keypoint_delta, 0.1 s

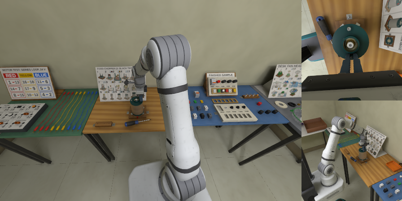R -70 551 566, 0 100 0, -4 0 100, 8. Base. Camera 710, 0 71 71, 100 0 0

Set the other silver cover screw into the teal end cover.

R500501500500500508500500492 B500500500
